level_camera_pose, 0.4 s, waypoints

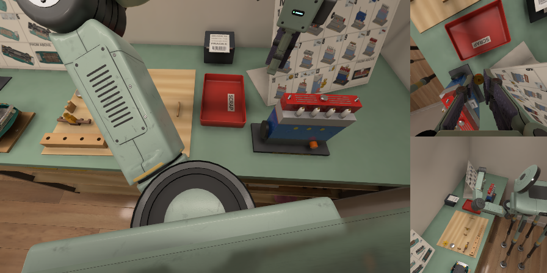R 165 250 335, -1 100 1, 44 -1 90, 20. Base. Head -8 61. Camera 449, 0 88 48, 100 0 0
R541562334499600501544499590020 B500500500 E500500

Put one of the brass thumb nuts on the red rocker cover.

R546556314500600501544500590000
